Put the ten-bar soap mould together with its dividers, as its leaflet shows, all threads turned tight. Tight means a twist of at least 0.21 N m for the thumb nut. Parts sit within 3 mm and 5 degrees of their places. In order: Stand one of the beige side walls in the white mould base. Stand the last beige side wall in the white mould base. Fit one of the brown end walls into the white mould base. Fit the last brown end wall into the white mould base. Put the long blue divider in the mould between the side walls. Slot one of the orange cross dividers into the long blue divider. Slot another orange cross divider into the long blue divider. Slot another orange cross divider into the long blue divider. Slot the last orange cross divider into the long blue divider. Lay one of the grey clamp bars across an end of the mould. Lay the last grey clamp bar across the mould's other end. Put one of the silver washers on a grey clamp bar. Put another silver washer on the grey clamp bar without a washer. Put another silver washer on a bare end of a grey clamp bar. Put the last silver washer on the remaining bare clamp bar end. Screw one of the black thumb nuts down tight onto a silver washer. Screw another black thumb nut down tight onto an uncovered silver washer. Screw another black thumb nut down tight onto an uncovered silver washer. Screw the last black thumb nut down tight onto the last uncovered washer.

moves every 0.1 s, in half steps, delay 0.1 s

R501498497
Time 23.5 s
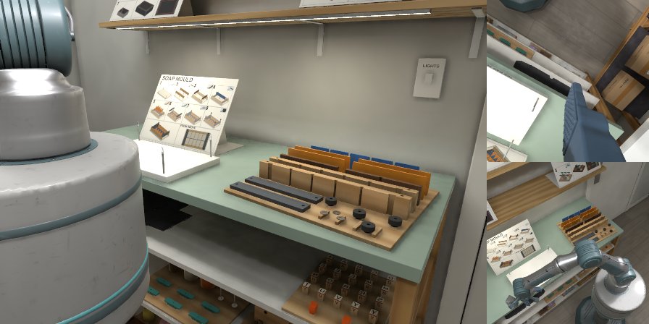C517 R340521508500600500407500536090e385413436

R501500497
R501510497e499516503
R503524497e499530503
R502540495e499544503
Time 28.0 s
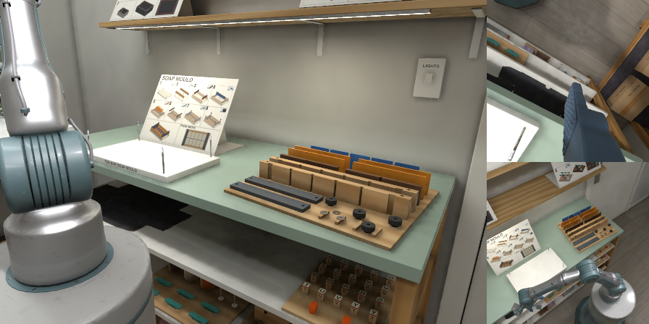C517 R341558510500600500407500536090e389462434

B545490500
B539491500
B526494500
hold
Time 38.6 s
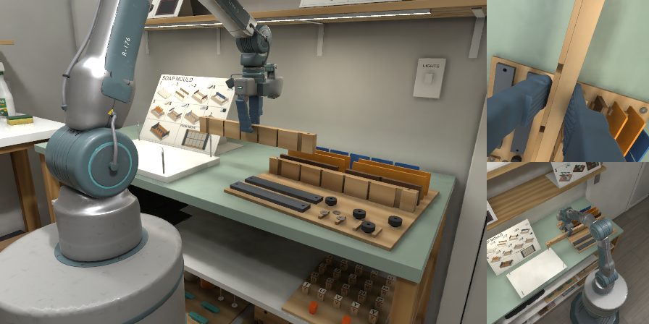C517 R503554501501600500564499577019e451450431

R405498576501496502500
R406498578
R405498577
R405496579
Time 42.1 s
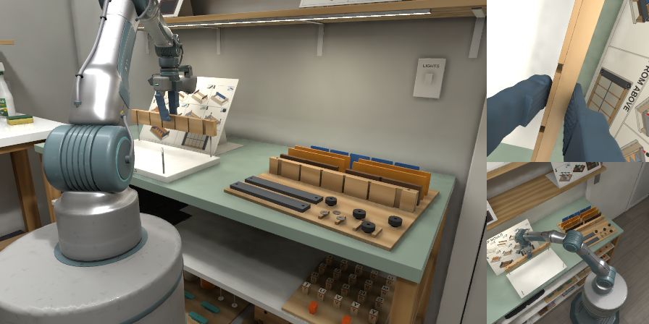C517 R437557556501600500558500582019e433466465

R500534497
R500552497
R500554497
R500554497
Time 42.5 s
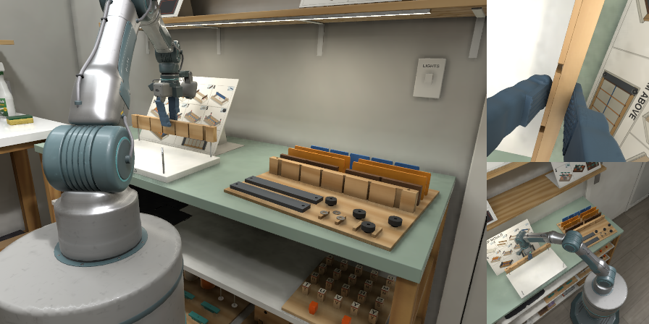C517 R437566556501600500558500581019e433469468

R500548497
R502534496501500502500
R502520496
R502506496
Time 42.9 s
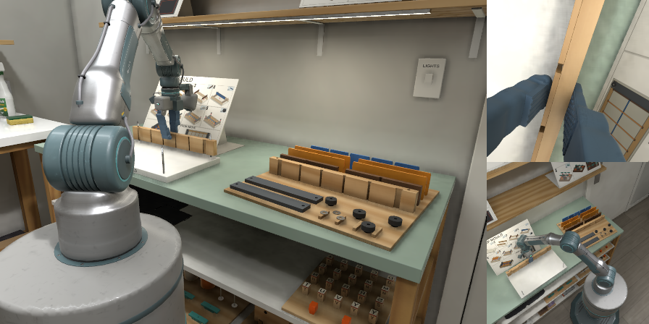C517 R437575557500600500558500581019e433471470

R500500497
hold
hold
R500498497500500500515
hold
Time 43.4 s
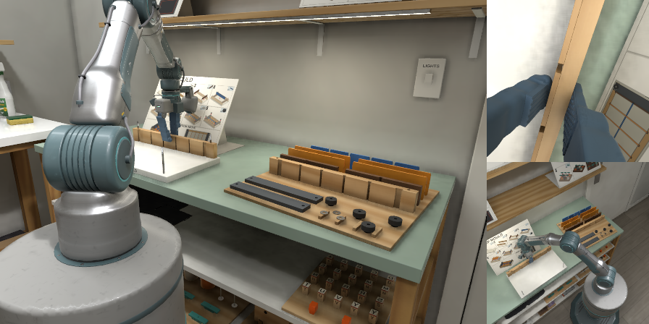C517 R437576556500600500558500581019e433471470

hold
hold
R503488500
R505472504
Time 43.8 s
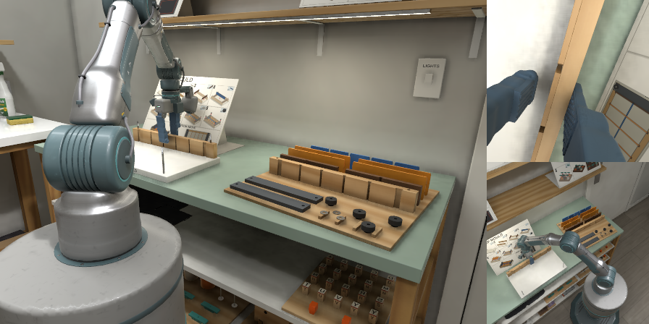C517 R437576557500600500558500581034e433471470

R505450504
R504430502
R515424490
R536436472
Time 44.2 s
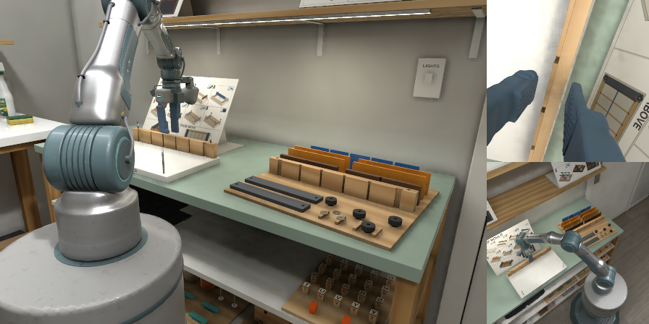C517 R438564557500600500558500581034e434468467

R564458452500502500500
R585480437
R598494427500502500497
R602498423
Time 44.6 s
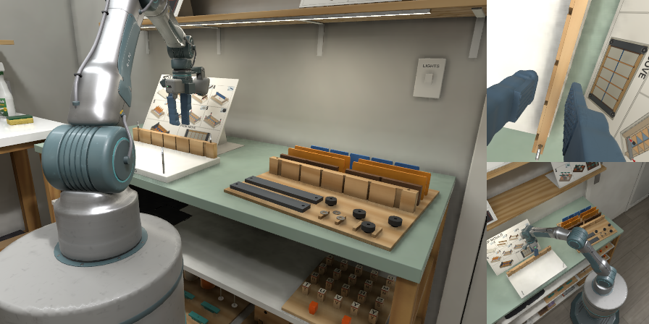C517 R454559546500600501559500581034e440461457

R603498424499502498500
R603498424499504498500
R601498425
R601498424
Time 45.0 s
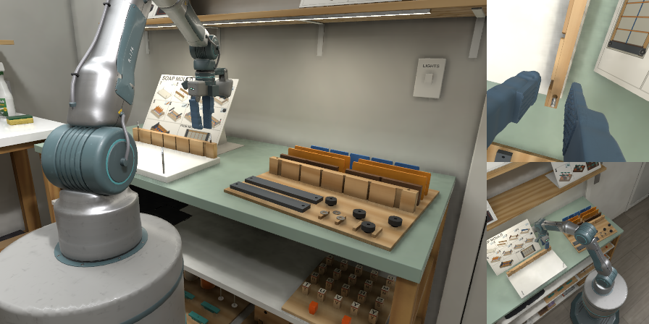C517 R472559533500600501560499580031e445457450

R602498425499502498500
R602498425
R601500425499502498500
R601498424499502498500
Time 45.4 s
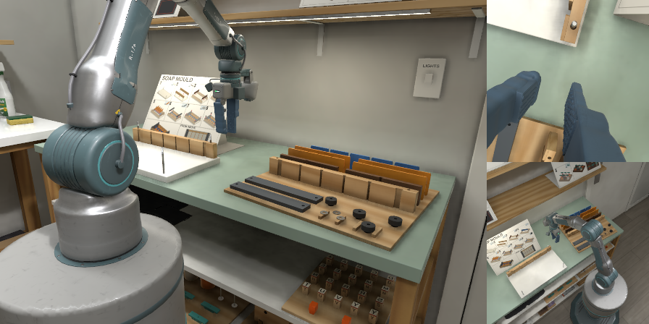C517 R496559516500600501561499579031e453454440

R601498424499504498500
R602498425
R601500425499502498497
R602500426499502498500
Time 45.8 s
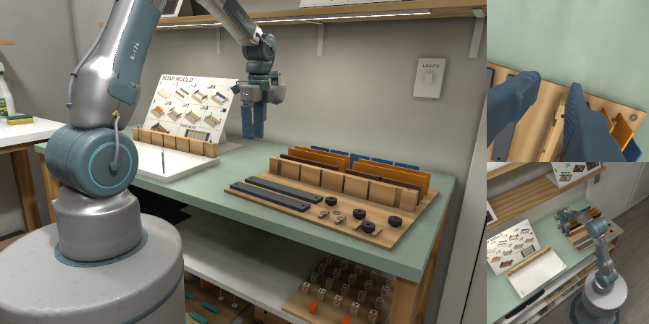C517 R516559501500600501563500578030e461454435

R602498426
R600498426499502498500
R600498426499502498500
R600498426
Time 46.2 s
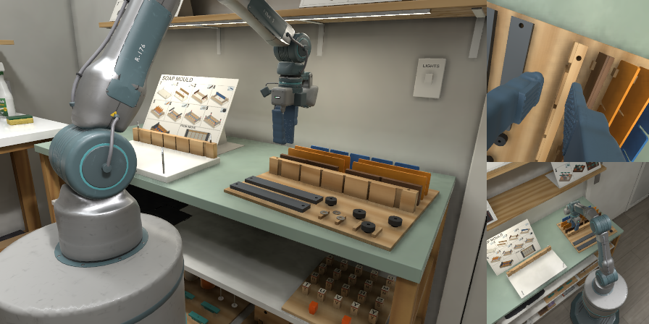C517 R535559488500600501564500577028e467455432

R601498427500502497500
R600500427499504498500
R590510433
R572530446
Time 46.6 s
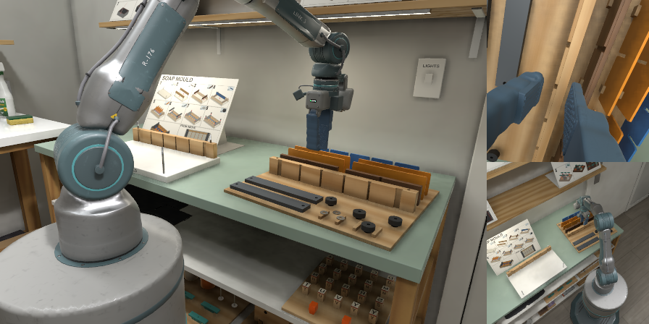C517 R558560471499600501565500576028e481461428

R544542465
R518540484
R503524497
R496510501
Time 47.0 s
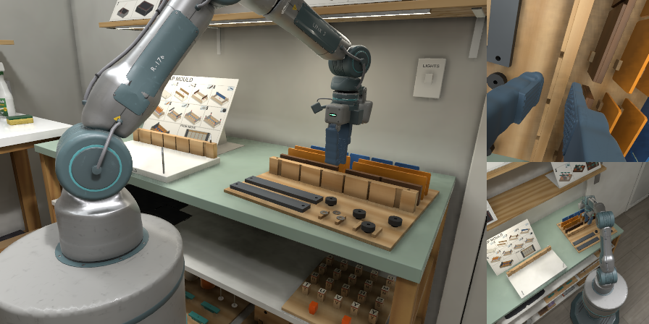C517 R564568467500600500565500576028e486464428

hold
hold
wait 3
R494498500
hold
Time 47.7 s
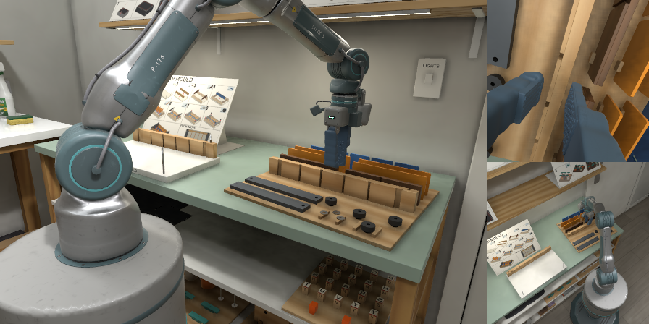C517 R564569467500600500565500576028e486464428

R494496500
hold
hold
R497514500
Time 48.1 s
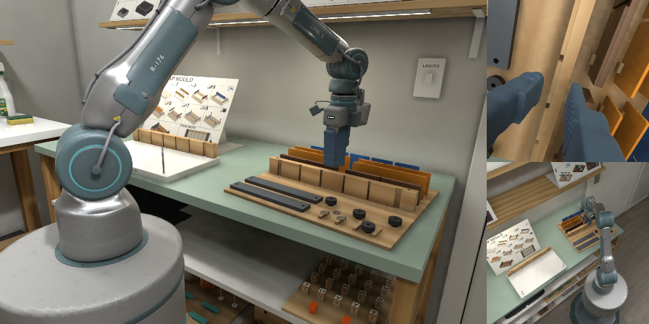C517 R563568467500600500565500576028e486464428

R497530500
R497540500
R497538500
R496532498
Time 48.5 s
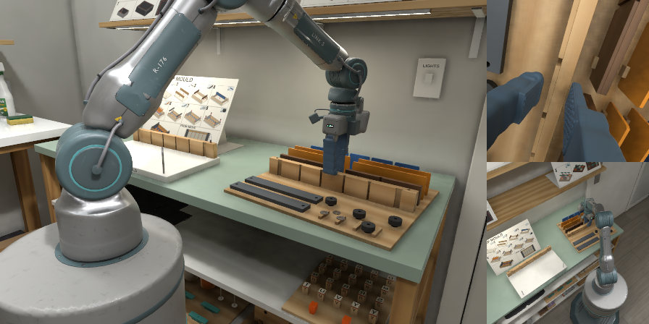C517 R563576467500600500565500576028e488466429

R496524498502500499472
hold
hold
hold
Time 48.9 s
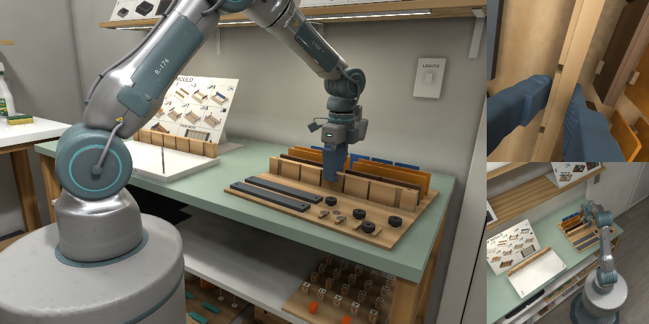C517 R563579467500600501565499576019e489467430

R499494498
R499476498
R497454500
R497426500
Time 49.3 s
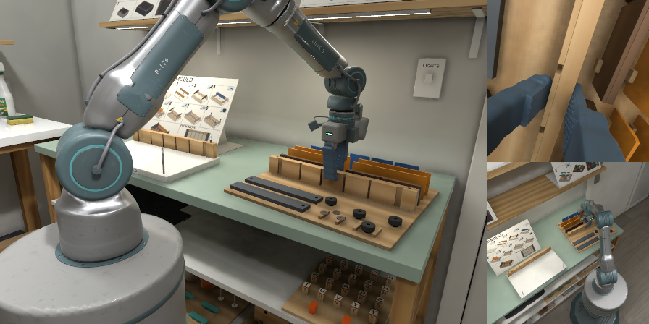C517 R563577467500600501565499576019e489467429

R493414501500498500500
R471422506500484500500
R442444515500468500500
R409468524500450500500
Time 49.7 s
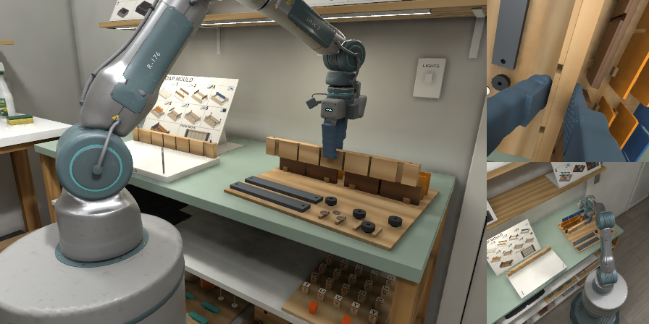C517 R560563468501600501559499580019e483462427

R387480529498438501500
R374486533498430501500
R373486534501428502500
R372486533501428502500
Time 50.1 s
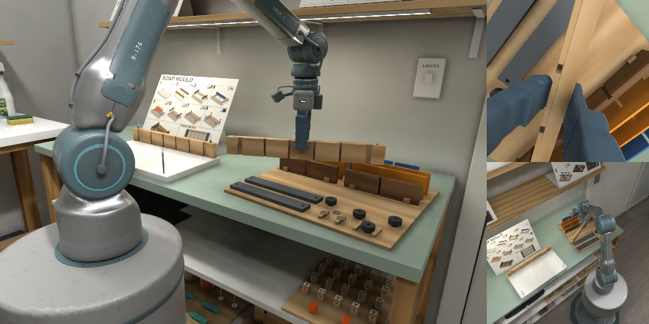C517 R534559475501600500512499599019e464452425

R373486534500430502500
R374486533500430502500
R374486534500428502500
R373486533499428502500
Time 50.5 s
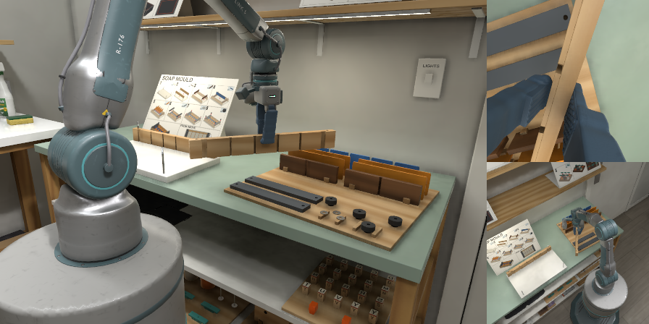C517 R512557481501600501468500595019e454448422

R373488535499430502500
R373488533501430503500
R375488534500428503500
R373486533500428503500
